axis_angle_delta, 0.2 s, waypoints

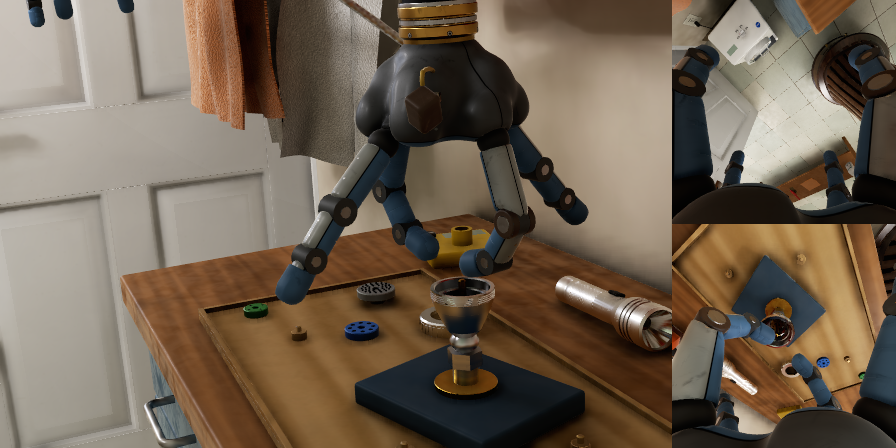R 733 -238 130, 1 1 -100, -36 93 0, 38, tips 0 -29 163, 146 0 158, 0 28 163, -144 0 159. L 382 452 348, 7 -3 -100, 27 -96 5, 195, tips 0 110 179, 110 0 179, 0 -110 179, -110 0 179. Camera 519 -906 355, 18 95 -26, 98 -20 -7

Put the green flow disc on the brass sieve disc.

right position: -1.7 3.3 0.5; rotation: 0.21 -0.97 -0.11 4.6; gripper: 3.8; index: 0.1 0.0 0.0; middle: 0.0 0.0 0.0; ring: -0.2 0.0 -0.2
left position: 0.0 0.0 0.0; rotation: -0.60 -0.80 0.07 0.1
